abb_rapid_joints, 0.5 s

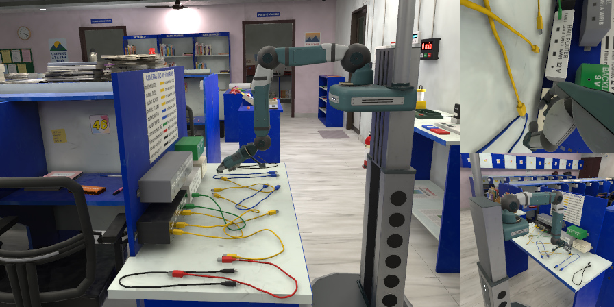R joints 8 82 99 -59 -62, 604 -99 40, 44 -60 -67, 80 60 0, 17, tips 17 24 106, 17 70 107, 6 44 74. Torso joints 851. Base. Camera 421 1571 546, 9 -97 -24, -100 -8 -3
MoveAbsJ [8.0,81.8,99.5,-59.1,-61.5], vmax, fine, tool0;
g_MoveTo 17.3;
Set_thumb [16.8,24.3,106.3];
Set_index [17.1,69.7,107.3];
Set_middle [6.3,43.7,74.2];
Set_torso [850.9];
Set_base [0.0,0.0,0.0];

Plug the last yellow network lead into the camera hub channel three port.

MoveAbsJ [7.4,88.0,92.7,-58.4,-61.5], vmax, fine, tool0;
g_MoveTo 12.2;
Set_thumb [16.8,28.5,105.9];
Set_index [17.2,65.0,106.9];
Set_middle [6.3,43.2,72.6];
